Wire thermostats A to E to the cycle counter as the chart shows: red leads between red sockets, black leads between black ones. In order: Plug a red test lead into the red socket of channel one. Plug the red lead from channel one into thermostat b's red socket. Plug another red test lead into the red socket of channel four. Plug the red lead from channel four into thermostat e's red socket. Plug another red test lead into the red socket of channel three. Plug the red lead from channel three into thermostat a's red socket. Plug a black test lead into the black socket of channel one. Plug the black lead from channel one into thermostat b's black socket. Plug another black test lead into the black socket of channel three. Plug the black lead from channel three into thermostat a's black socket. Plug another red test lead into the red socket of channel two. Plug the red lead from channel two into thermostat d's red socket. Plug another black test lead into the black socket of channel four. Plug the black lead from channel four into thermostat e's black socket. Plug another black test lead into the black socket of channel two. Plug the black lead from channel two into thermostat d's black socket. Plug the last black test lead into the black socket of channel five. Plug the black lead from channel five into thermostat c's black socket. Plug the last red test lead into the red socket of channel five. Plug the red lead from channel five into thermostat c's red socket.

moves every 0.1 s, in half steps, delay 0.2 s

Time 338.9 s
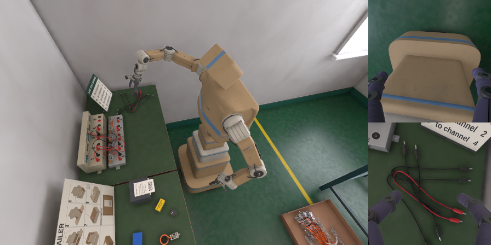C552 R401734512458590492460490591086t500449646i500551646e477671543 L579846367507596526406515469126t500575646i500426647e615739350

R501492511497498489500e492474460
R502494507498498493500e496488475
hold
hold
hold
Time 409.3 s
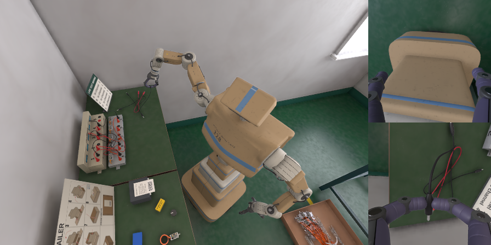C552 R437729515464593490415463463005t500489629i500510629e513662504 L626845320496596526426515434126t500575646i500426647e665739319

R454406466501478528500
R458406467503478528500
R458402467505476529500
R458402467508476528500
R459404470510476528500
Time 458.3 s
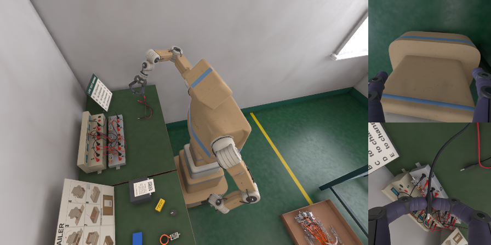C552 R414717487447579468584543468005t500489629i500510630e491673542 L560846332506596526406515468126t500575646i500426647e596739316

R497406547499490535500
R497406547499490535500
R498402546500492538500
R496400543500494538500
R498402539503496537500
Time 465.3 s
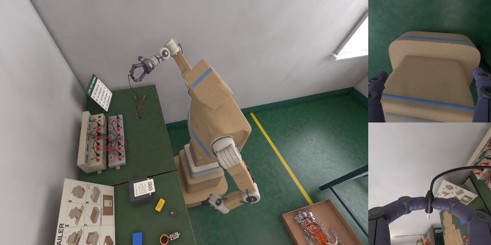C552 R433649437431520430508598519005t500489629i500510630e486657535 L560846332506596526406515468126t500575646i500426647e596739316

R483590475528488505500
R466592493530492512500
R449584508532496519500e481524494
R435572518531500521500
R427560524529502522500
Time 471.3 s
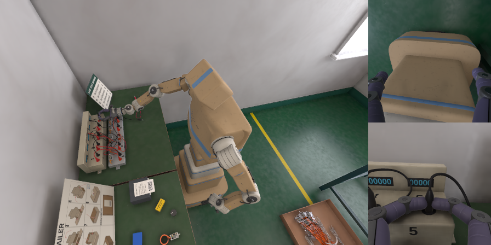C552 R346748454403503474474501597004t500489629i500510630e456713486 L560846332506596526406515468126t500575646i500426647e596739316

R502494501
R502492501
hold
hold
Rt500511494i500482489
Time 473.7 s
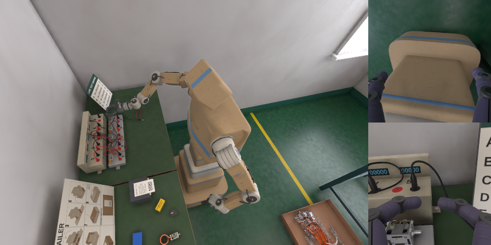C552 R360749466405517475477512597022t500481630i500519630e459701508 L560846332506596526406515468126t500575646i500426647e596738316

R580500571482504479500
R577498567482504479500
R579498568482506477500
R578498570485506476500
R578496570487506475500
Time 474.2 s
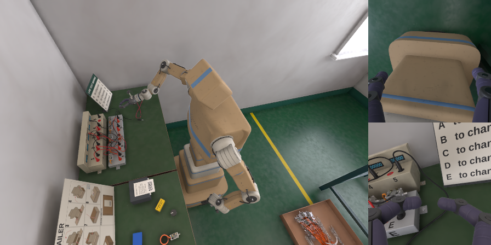C552 R381750485408531475486533593022t500481630i500519630e475692531 L560846332506596526406515468126t500575646i500426647e596739316

R582496571488506473500
R580496571491508470500
R579498568494508468500
R580498571494508466500e598492522
R580498571495508465500
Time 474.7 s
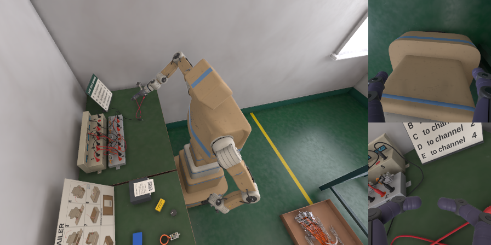C552 R402750504416550477502544590022t500481630i500519630e498685545 L560846332506596526406515468126t500575646i500426647e596739316

R580500569498508461500
R577500567500508462500
R573500566502508461500
R572502564502506461500
R568502561504506461500e506490500
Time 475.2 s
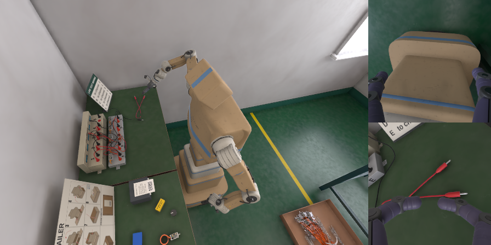C552 R424751522435574481522542588022t500481630i500519630e519682548 L560846332506596526406515468126t500575646i500426647e596739316

R567502558507506460500e494490500
R563502557506506462500e484490499
R562504554507506460500
R561504552509506461500
R555506545508504465500e467480498
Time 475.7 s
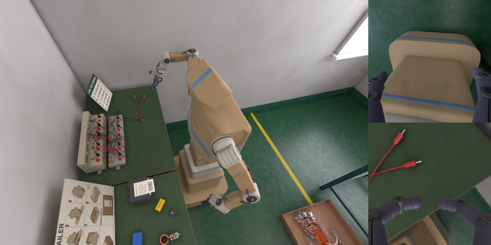C552 R442752538463592487539528588022t500481630i500519630e521679548 L560845332506596526406515468126t500575646i500426647e596739316

R545506536506502470500e466474495
R533506528506502477500e470484496
R522504518506502483500e480492498
R510500508e488494498
R504498499e494504500
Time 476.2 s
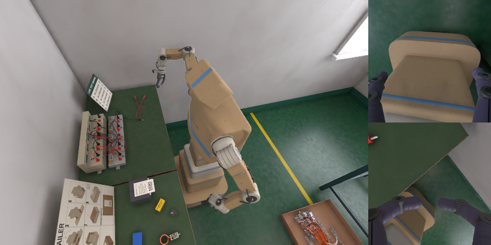C552 R455755549488599493547512588022t500481630i500519630e514674548 L560845332506596526406515468126t500575646i500426647e596739316

Re498500499
hold
hold
hold
hold
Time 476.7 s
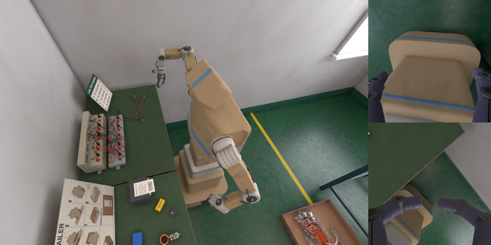C552 R456755549491599494547509588022t500481630i500519630e513674547 L560846332506596526407515468126t500575646i500426647e596739316

hold
hold
R501496496
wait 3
B499501503
B497502511
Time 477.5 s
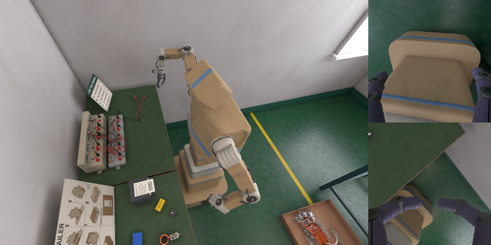C552 R455755549491599494547510588022t500481630i500519630e513674547 L560846332506596526406515468126t500575646i500426647e596739316

B495505523
B492507536
B488509546
B486511556
B484513565
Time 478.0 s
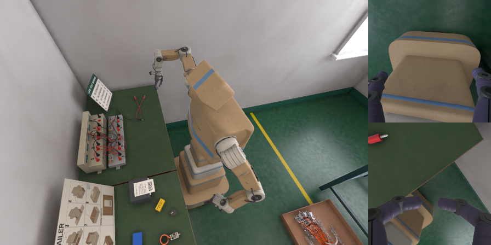C552 R449755541491599494541510591022t500481630i500519630e506674544 L568845332505596526409515462126t500575646i500426647e605739318

B483514570
B481515574
B480515578
B481514576
B481515576
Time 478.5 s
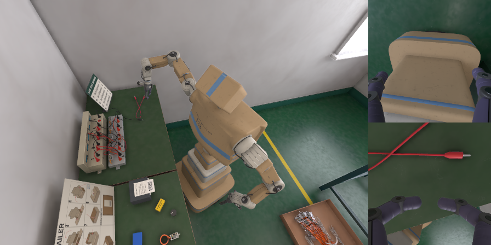C552 R430755510493599492518510598022t500481630i500519630e485674526 L597845336498596527421515441126t500575646i500426647e636739331

B482514570
B484512564
B487511555
B489509544
B491507535
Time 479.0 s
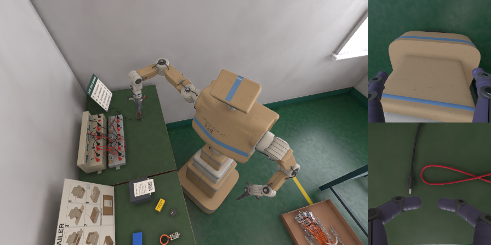C552 R419755471496599490491509599022t500481630i500519630e468674502 L626846348491596525440515422126t500575646i500426647e665739355

B494504523
B498502510
hold
hold
hold
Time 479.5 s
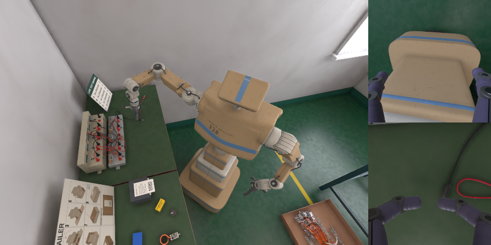C552 R418755455497599490480509598022t500481630i500519630e463674490 L637846356488596524449515415126t500575646i500426647e675739366

hold
R503498509505500497500
R504502518508500494500
R505506523511500491500e485498482
R503510522514500490500e480496477
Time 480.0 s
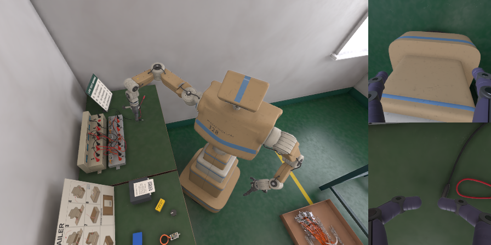C552 R418755456497600491480508598022t500481630i500519630e462674490 L637845355488596524449515415126t500575646i500426647e675739366

R503512516511502491500
R503510509508502494500
R503504505
hold
hold
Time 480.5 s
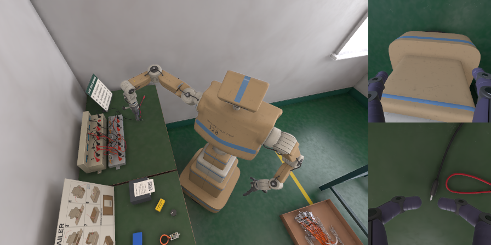C552 R418759461505600500481501598022t500481630i500519630e458674486 L637845355488596524449515415126t500575646i500426647e675739366

hold
R508506503500512500500
R513516506500522500500e505484504
R514524509499526502500e507480504
R514528509499526502500e504486501
R511534506500518500500
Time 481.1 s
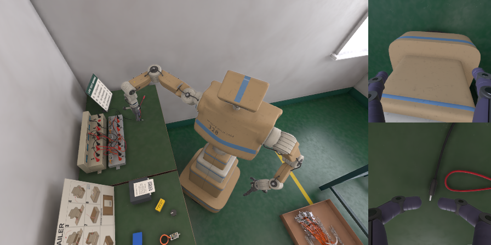C552 R419761462506600501489500599022t500481630i500519630e459673486 L637845355488596524449515415126t500575646i500426647e675739366

R505534504500508500500
R504528501
R503516499
R500506500
R497500501
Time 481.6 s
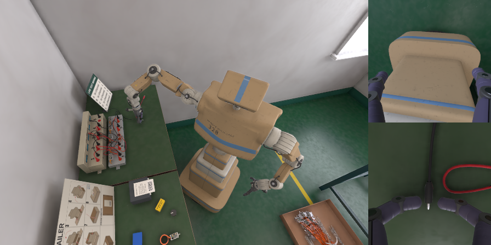C552 R421770463506600500503500600022t500481630i500519630e458673485 L637845355488596524449515415126t500575646i500426647e675739366

R494496500
R487496500
R485498499
R490498499
R496498499
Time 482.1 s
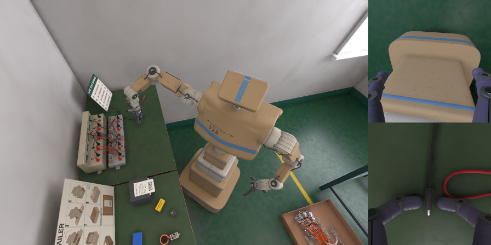C552 R419771463505600500503500600022t500481630i500519630e457675484 L637845355488596524449515415126t500575646i500426647e675739366

R502500501
Ri500500501
R504500501
Rt500500501
hold
Rt500504501i500496501
R504504499
R504506499t500504500i500495500
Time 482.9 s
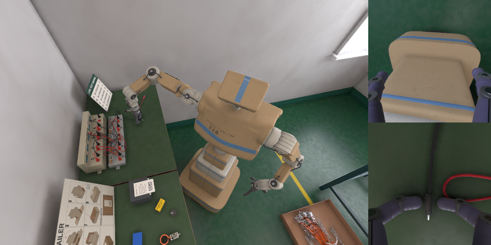C552 R418772463505600500503500600021t500481630i500518630e457676484 L637846355488596524449515415126t500575646i500426647e675739366

Rt500503500i500495500
hold
Rt500503501i500496501
Ri500496501
Rt500503501i500496501
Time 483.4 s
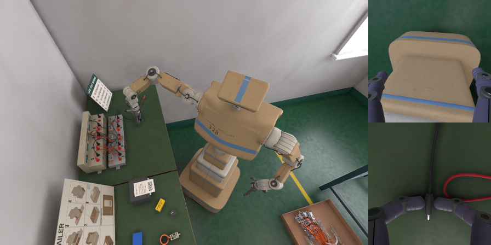C552 R418772463505600500503500600012t500485629i500513630e457676484 L637846355488596524449515415126t500575646i500426647e675739366

Rt500499501i500498501
Rt500500499i500498499
Rt500502498i500495497
R502496501t500504498i500493497
R502484501499500502500i500493497
R501460498500500506500t500504499
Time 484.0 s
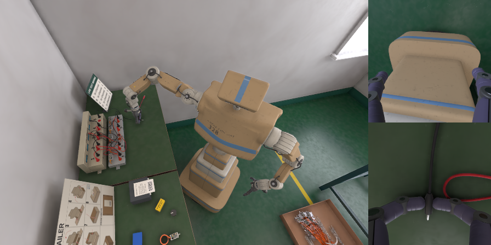C552 R418772463505600500503500600009t500486628i500511629e457676484 L637846355488596524449515415126t500575646i500426647e675739366

R501444496501500509500t500505498i500493497
R501460496
R501484498499500502500
hold
hold
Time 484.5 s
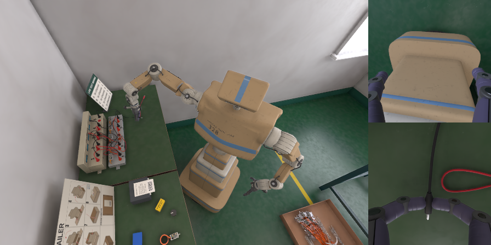C552 R418763463501600500503500600007t500487629i500510629e459671486 L637846355488596524449515415126t500575646i500426647e675739366

hold
R500480494501500509500t500506497i500491495
R494464487500502519500t500511494i500484490
R488458479501502528500t500515491i500478485
R482458473501500534500
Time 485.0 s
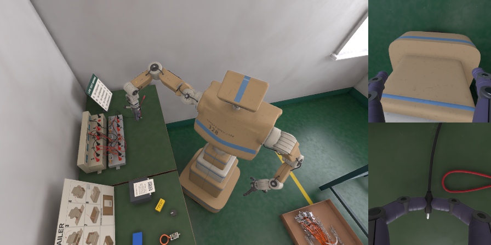C552 R416760461494600500503500600006t500488629i500510630e462668488 L637845355488596524449515415126t500575646i500426647e675739366

R479462468501500536500i500477484
R478466465503500537500i500477483
R476468465503500537500
R476470465501500536500
R476472465500502538500e494512498
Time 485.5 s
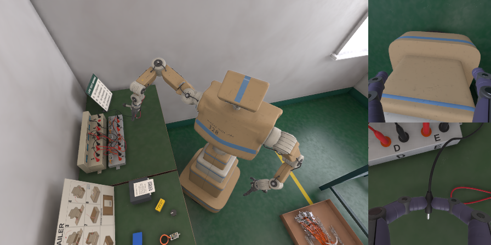C552 R410751454465594502504499600005t500489629i500510630e465665491 L637845355488596524449515415126t500575646i500426647e675739366

R477474463502502539500
R478474463502500539500
R477474463502500539500
R477476463502500539500
R476480465503500537500
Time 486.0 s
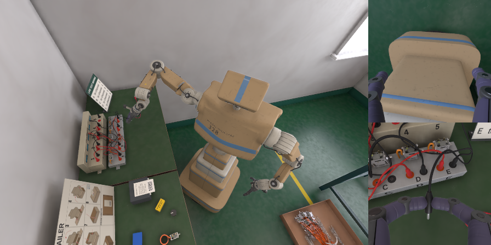C552 R402744444435576504505499600005t500489629i500510630e462668489 L637845355488596524449515415126t500575646i500426647e675739366

R476480465503500537500
R476480465502500539500
R477484463502500539500
R477486463502500539500
R477492463502500539500
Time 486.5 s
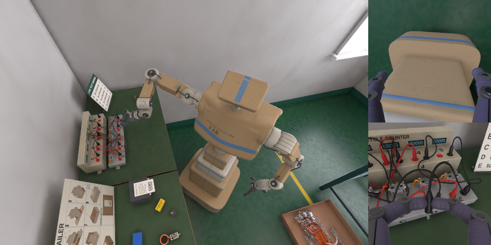C552 R395739434413549505505499600005t500489629i500510630e455678481 L637846355488596524449515415126t500575646i500426647e675739366

R478502465502502539500
R480516470501502536500e476544431
R482524473500500532500e476528425
R484534478501500530500e483530425
R494556487502500520500e490536429
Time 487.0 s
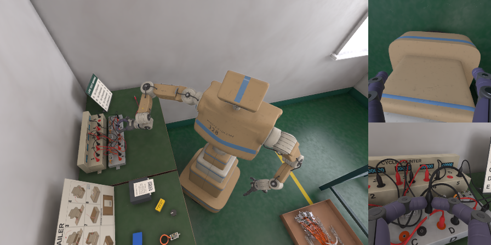C552 R388740425402519506506500600005t500489629i500510630e448693467 L637845355488596524449515415126t500575646i500426647e675739366

R499562496502500513500e494530435
R502548501t500515490e497518453
R502530501e499510470
hold
R504502501
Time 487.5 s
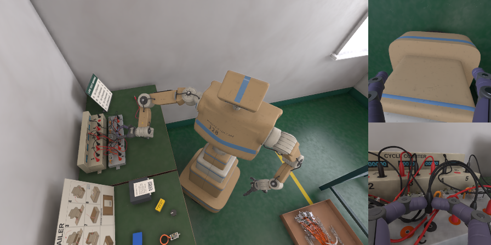C552 R386753422400504506506500600005t500489629i500510630e445700449 L637846355488596524449515415126t500575646i500426647e675739366

hold
hold
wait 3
R503498505499500504500
R504500508498500506500
R503500505
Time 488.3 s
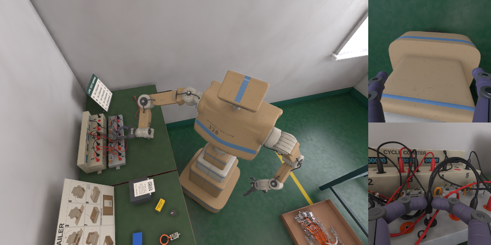C552 R386754422400505506506500600005t500489629i500510630e445701448 L637846355488596524449515415126t500575646i500426647e675739366

R501502503e497494495
R499502502
R499502502
R497504501
R497504501
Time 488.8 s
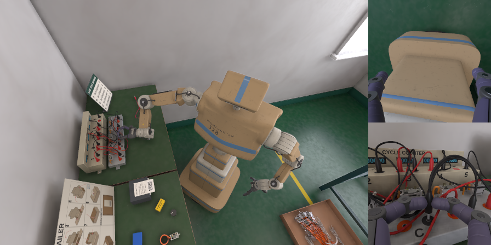C552 R386755423400503506506501600005t500489629i500510630e445701447 L637846355488596524449515415126t500575646i500426647e675739366

R500504500
R502504501
R502502501
hold
hold
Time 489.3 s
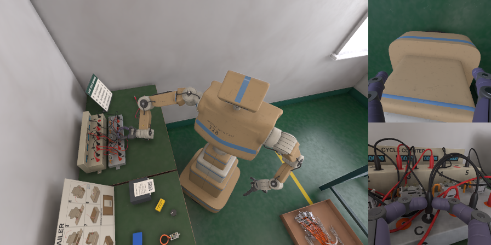C552 R386757423400503506506501600005t500489629i500510630e445701445 L637846355488596524449515415126t500575646i500426647e675739366

hold
hold
R501506503
R502514501
R502514501
R499514502
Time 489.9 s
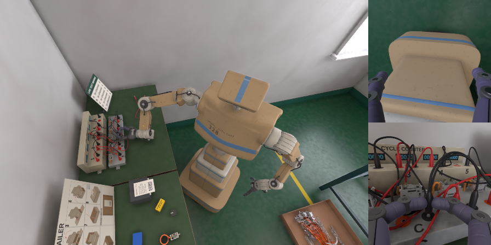C552 R386758423400503506506501600005t500489629i500510630e445702444 L637846355488596524449515415126t500575646i500426647e675739366

R499516502
R499516502
R499518502
R499520502
hold
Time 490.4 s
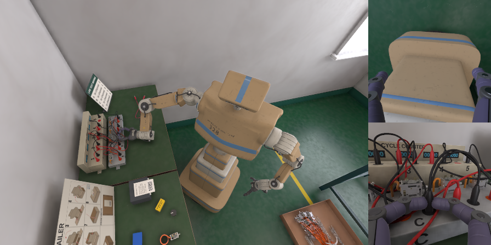C552 R386760423400502506506501600005t500489629i500510630e446704442 L637846355488596524449515415126t500575646i500426647e675739366

hold
R499504502
R499494502
R499492502
hold
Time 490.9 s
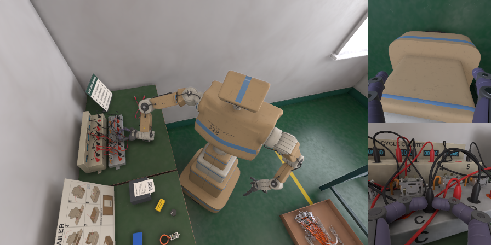C552 R386761423400503506506501600005t500489629i500510630e446704441 L637846355488596524449515415126t500575646i500426647e675739366

R499494502
hold
Ri500477484
Rt500509494i500483489
Rt500500499i500497497
Rt500492502i500507500
Rt500492502i500509501
Rt500492502i500510501
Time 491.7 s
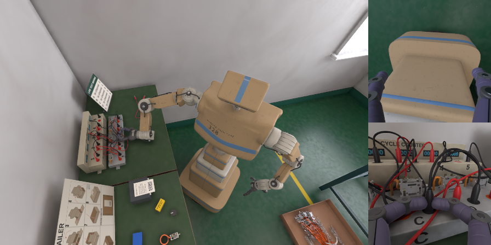C552 R386760423400503506506501600005t500488629i500510630e446704442 L637846355488596524449515415126t500575646i500426647e675739366

Rt500497500i500508501
Ri500506501
hold
Rt500501500
Ri500501500
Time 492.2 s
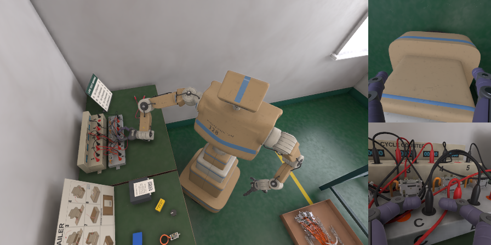C552 R386760423400503506506501600024t500480630i500521631e446703442 L637846355488596524449515415126t500575646i500426647e675739366

R504496499492500497500i500499500
R508496496483500494500i500498500
R513496494474502489500
R515496492469504486500i500498500
R516496490466504480500i500498500
